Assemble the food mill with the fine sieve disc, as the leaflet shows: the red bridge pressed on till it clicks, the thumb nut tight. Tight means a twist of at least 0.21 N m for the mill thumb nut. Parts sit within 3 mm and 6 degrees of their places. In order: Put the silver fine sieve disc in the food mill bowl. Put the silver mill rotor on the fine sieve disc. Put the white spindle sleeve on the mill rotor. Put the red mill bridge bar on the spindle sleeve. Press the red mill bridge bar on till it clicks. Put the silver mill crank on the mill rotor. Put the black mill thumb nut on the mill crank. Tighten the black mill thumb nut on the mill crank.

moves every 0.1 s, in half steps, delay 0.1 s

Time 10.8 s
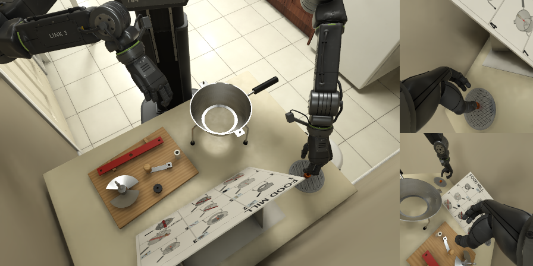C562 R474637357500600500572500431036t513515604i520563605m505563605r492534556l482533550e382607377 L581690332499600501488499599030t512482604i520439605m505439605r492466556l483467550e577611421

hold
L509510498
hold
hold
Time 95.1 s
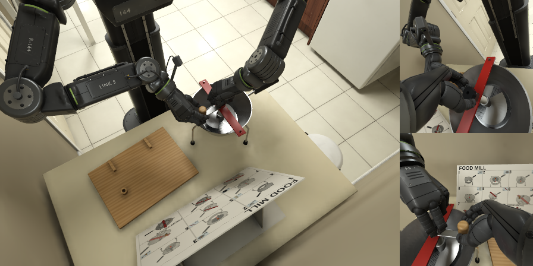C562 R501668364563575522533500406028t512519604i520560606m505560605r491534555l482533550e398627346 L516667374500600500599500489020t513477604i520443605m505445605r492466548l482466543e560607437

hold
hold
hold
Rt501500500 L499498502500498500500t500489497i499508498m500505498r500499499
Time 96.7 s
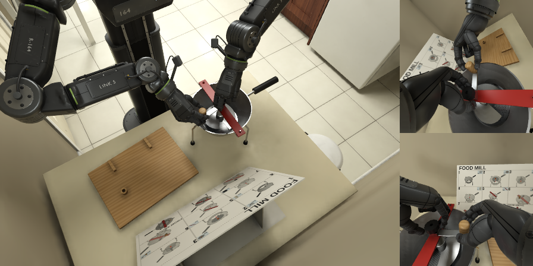C562 R501668364563575522533500406028t513519604i520560606m505560605r491534555l482533550e398627346 L516668375501600503531497595028t512481604i519439606m506441605r491465547l482465543e566596451

L499494496494388500500e485528456
L499494498494428500500i501500500m500499500r500501502l500500501
L498496499496466499500t501501500r500501505l500502505
L499498502
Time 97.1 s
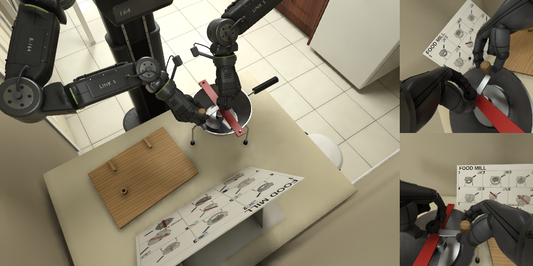C562 R501668364563575522533500406028t513519604i520560606m505560605r491534555l482533550e398627346 L516667374499600500476500597028t512481604i520439606m506441605r492466548l482465544e565602446

hold
Lr500500502
Ll501500501
Lr500500502l501500501
Re500502500 Ll500500501e502534507
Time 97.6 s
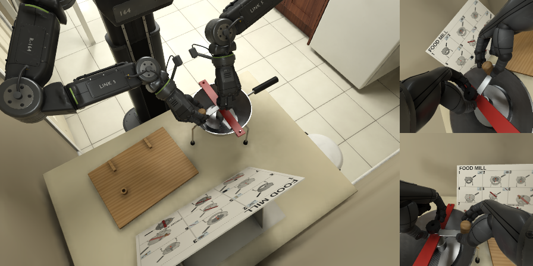C562 R501668364563575522533500406028t513519604i520560606m505560605r491534555l482533550e398627346 L516667374500600500473500596029t513482604i520439606m506440605r492467553l482467548e565602445

Ll500500501e502568515
Lr500500501e504588524
L499500502e497598524
Le492598523
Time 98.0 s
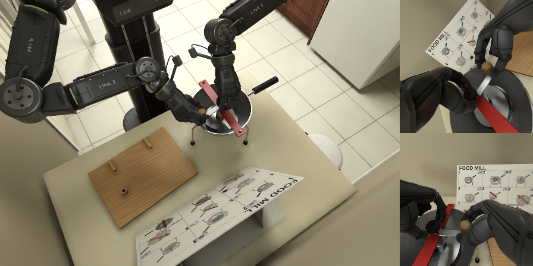C562 R501668364563575522533500406028t513519604i520560606m505560605r491534555l482533550e398627346 L516667374500600500473500596029t513482604i520439606m506440605r492467555l482467550e565609447

Le485600523
Le485580517
hold
hold
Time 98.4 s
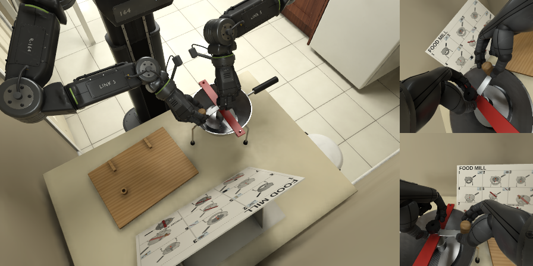C562 R501668364563575522533500406028t513519604i520560606m505560605r491534555l482533550e398627346 L516667374500600500473500596029t513482604i520439606m506440605r492467555l482467550e563624451

hold
hold
hold
L498498501500502500500t500496501i500506500m500504501
L496498501500506500500e502490499
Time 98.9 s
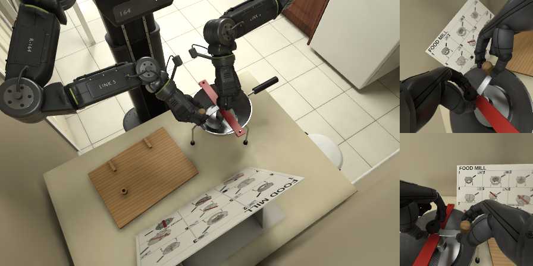C562 R501668364563575522533500406028t513519604i520560606m505560605r491534555l482533550e398627346 L516667374500600500473500596029t513482604i520439606m506440605r492467555l482467550e563627451

L496498501500508500500t500495500i500506500m500505500e506482500
L498500501500510500500i499502499m500501499e508474500
L498500501500516500500t501491497i499504498m500503498r500499499l500500499e510470503
L498500501500528500500t502485496i499507498m500505498r500500497l501500498
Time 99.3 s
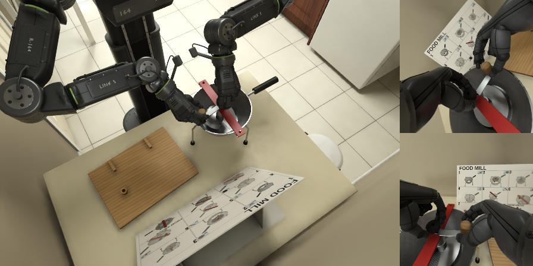C562 R501668364563575522533500406028t513519604i520560606m505560605r491534555l482533550e398627346 L516667374500600500478500597023t512480605i520444605m506444605r492467555l482467550e564624451

L498498501500562500500t502484496m499506498
L498498501500596500500t502488497m499505498r500500498l501499498
L497498503500622500500t501491498m500504499r500500498l501500498
L499498502499632502500t501489497r500500498l500500498
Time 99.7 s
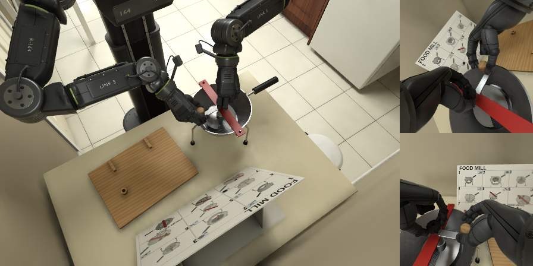C562 R501668364563575522533500406028t513519604i520560606m505560605r491534555l482533550e398627346 L515668374501600501513498599021t513478604i520444605m505445604r492466552l483467547e566619455

L500498500499636504500t501488497i499509498m500505499r500500498l500500498
L500498500497636503500t501487496i499510497m500506498r500500498l500500498
Rt499500500 L498496501497638503500r500500498
L498498501499640504500r500499498l500499498e471508425
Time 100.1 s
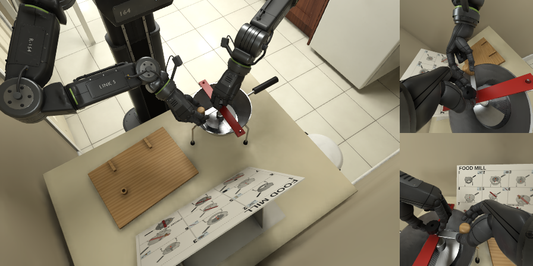C562 R501668364563575522533500406029t513519604i520560606m505560605r491534555l482533550e398627346 L516668374502600502569498572020t513478604i521444606m505445605r492466550l482467545e567616454

L495498503499642504500e462490404
Rt499501500 L495496503499634504500e458464397
L497496503499598504500
L499496502499556502500r500499499l500499499
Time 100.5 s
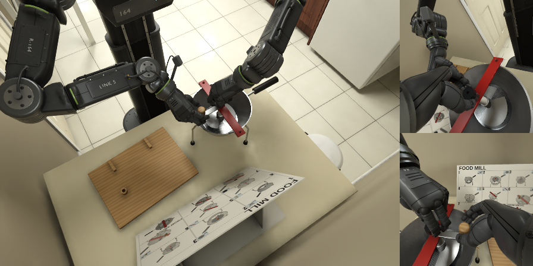C562 R501668364563575522533500406029t513518604i520560606m505560605r491534555l482533550e398627346 L515668374501600500600499505020t512478604i521444605m505445605r492466548l482466543e562616442

L499496502500524500500
Rt500502500 Lt502491498i498507498m500503499
Lr499499499
hold
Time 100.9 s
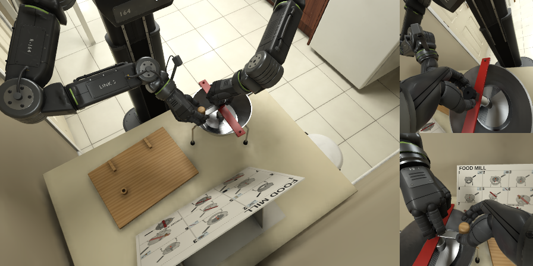C562 R501668364563575522533500406029t512519605i520560606m505560605r491534555l482533550e398627346 L515668374500600500598500480021t512478604i521444605m505445605r492465547l482465542e559613436

Lt501492499i499505499m500502499r500499500
L499498504500496500500t500497500i500502500m500501500r501500500e501490498
L499498504500490500500t499500500i501500500m500499500e503488503
Rt500499500 L499500504500454500500t500501500i500499500m500499500r500501500e519484530
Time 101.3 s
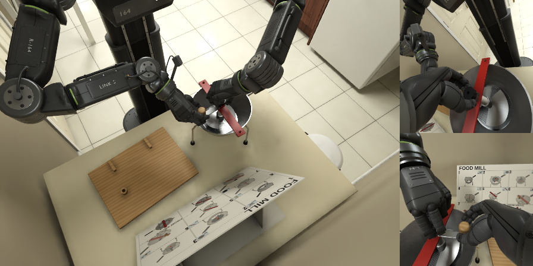C562 R501668364563575522533500406028t512520605i520560606m505560605r491534555l482533550e398627346 L515667374500600500598500480022t513479605i520443606m505445605r492464547l482465542e559613436

L499500502500412500500t500502500i500498500m500498500
L501500502500378500500t500502500i500498500m500498500
L501498502498360499500m500498500e538458579
L499496502498362499500
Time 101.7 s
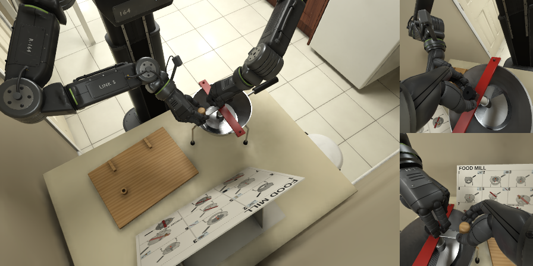C562 R501668364563575522533500406028t512519605i520560606m505560605r491534555l482533550e398627346 L516668374501600501597498526027t513481605i520441606m505442605r492465547l482465542e565608446

L498496501498370501500
L495496503497378503500
L493496504497380503500e503480511
L493496502495378503500i500499500m500499500r500500501l500500501
